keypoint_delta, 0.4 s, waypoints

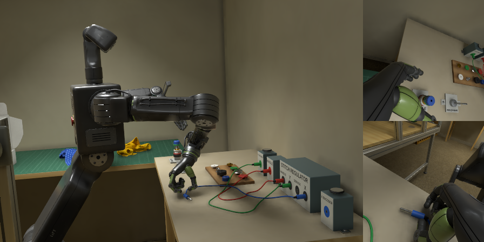R -10 455 1335, 18 89 -42, -92 1 -39, 12, tips 17 28 106, 17 67 108, 6 44 74, -10 40 66, -21 39 59. L -44 278 1944, 3 51 -86, -83 -47 -30, 96, tips 15 12 123, 21 -106 124, 4 -106 125, -13 -107 122, -28 -104 102. Base. Camera 471, -1 14 99, 100 5 0

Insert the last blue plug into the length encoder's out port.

R503506494504501503496501499t500499500i500500500m500500500r500500500l500500500 L500499500500503500500501501 B500501500
